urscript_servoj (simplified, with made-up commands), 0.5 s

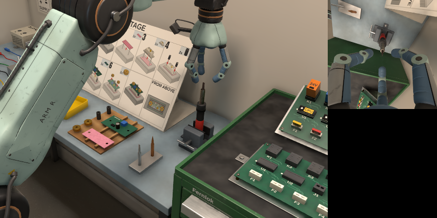R joints -12 25 59 -3 85 10, 549 113 231, -1 -1 -100, 100 4 -1, 45, tips 0 -30 146, 26 15 147, -27 15 146. Torso joints 152. Base. Camera -31 -481 641, 51 67 -54, 81 -59 3
servoj([-0.2181, 0.4376, 1.0354, -0.0524, 1.4834, 0.1783])
rq_move(175)
set_thumb([0.000, -0.030, 0.146])
set_index([0.026, 0.015, 0.147])
set_middle([-0.027, 0.015, 0.146])
set_torso([0.152])
set_base([0.000, 0.000, 0.0000])

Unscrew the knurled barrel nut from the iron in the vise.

servoj([-0.2119, 0.4577, 1.2089, -0.0530, 1.2879, 0.1822])
set_thumb([0.000, -0.030, 0.147])
set_middle([-0.026, 0.015, 0.147])
